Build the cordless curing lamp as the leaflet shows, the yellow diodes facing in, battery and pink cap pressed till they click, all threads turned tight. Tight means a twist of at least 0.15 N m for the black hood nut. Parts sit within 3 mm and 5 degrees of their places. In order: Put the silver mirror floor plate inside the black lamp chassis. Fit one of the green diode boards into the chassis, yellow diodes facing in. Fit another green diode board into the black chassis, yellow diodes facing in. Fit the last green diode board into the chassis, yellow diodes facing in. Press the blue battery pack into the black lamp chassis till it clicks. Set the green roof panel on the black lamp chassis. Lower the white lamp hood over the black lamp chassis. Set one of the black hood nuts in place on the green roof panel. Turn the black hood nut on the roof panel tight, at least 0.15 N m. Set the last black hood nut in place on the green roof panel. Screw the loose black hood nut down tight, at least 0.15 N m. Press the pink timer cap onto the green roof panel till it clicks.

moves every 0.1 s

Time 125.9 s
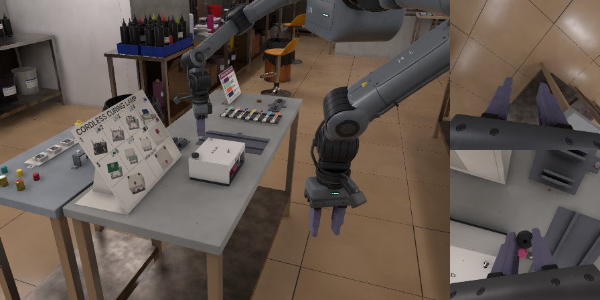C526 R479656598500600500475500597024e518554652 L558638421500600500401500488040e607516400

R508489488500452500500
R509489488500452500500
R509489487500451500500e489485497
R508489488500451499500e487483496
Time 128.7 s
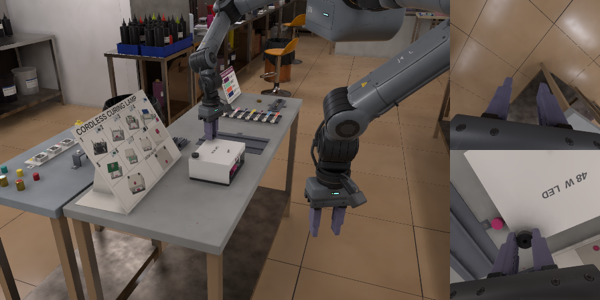C526 R490653583500600500442500418024e506543643 L559638421500600500401500488040e607515400

hold
hold
R500501500500524500500
R500501500500549500500
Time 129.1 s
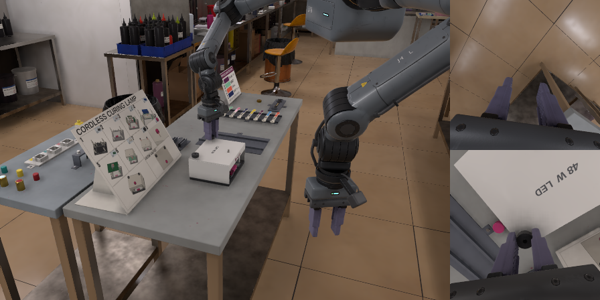C526 R490653583501600500424500435024e506544643 L558638421500600500401500488040e607515400

R500501500500558501500
R500501500500559501500
R500501500500559500500
R500501500500559500500
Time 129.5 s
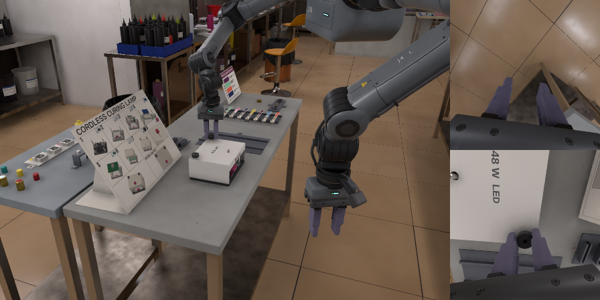C526 R490653583500600500402500518024e510550645 L558638421500600500401500488040e607515400

R500501500500559500500
R500501500500559500500
R500501500500559501500
R500501500500559501500
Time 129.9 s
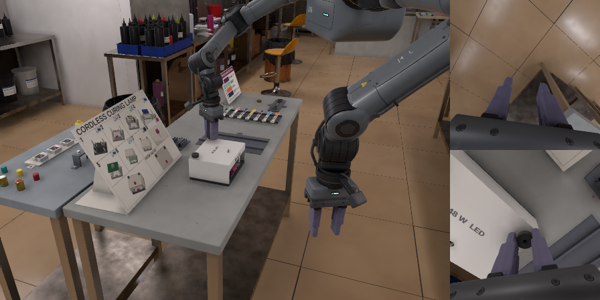C526 R490653583500600500452500588024e514555646 L558638421500600500401500488040e607515400

R500501500500559500500
R500501500500559500500e506509500
R500501500500559500500
R500501500500559500500
